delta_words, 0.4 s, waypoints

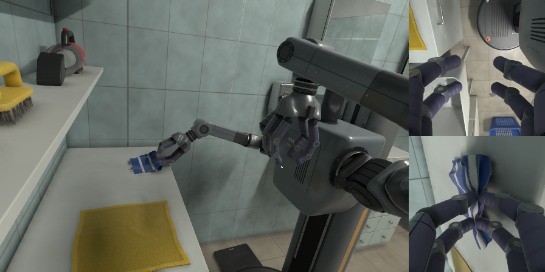R -166 541 1071, -76 61 -24, 58 80 18, 0, tips 23 -7 176, 22 12 175, -22 6 176, -22 -11 176. L 258 257 605, -4 100 -1, 97 4 23, 46, tips 22 32 176, 22 -32 176, -22 -32 176, -22 33 176. Camera 1445, 4 35 94, 99 -11 0

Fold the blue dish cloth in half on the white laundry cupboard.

R right 15 down 5 away 5 tipaway 0t499526485i500465480m500464477r500537478 L right 0 open 1t500500501i500500500m500500500r500500500
